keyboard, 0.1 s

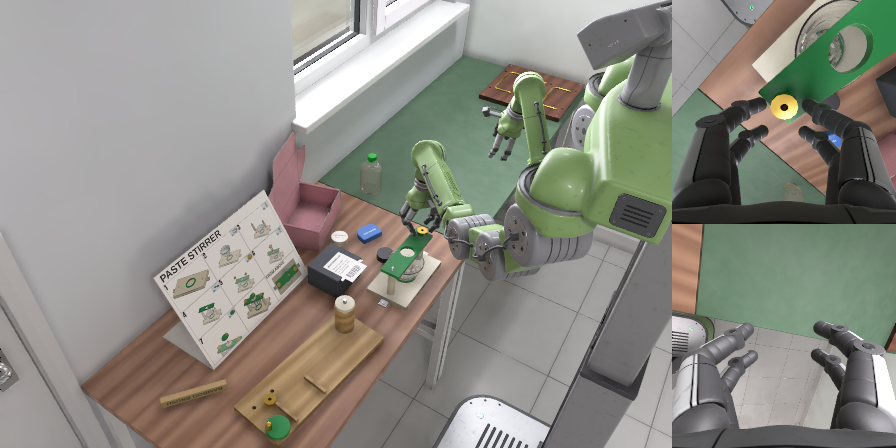R 501 1006 1491, -7 94 33, 28 -30 91, 66, tips 19 -41 147, 18 41 147, -18 41 147, -18 -41 146. L 249 1146 1275, 1 100 0, -97 0 -26, 39, tips 19 27 147, 18 -27 147, -18 -27 146, -18 27 146. Base. Camera 1275, 0 67 75, 100 0 0

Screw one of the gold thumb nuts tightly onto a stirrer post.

R> x1 L> a3 s3 q13 x1
